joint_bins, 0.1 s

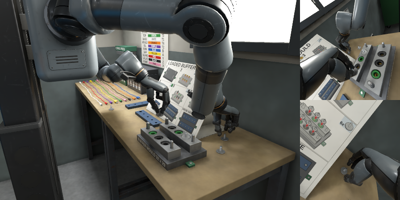R joints 69 66 -112 106 4 -33 108, 572 -177 45, 8 5 -100, 98 18 8, 29, tips 16 24 124, 26 70 124, 6 69 124, -13 40 66. L joints 25 35 -77 134 -5 -79 63, 354 -60 125, 7 -8 -99, -86 49 -10, 0, tips 16 -38 122, 24 -56 125, 6 -49 122, -13 -42 57. Torso joints 710. Base. Camera 56 -765 409, 33 89 -30, 94 -35 -3

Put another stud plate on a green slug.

128 128 128 127 128 128 128 77 128 128 128 128 128 128 128 128 128 128 128 128 125 122 120 122 119 128 131 0 128 128 128 128 128 128 128 128 128 128 128 128 128 128 128 128
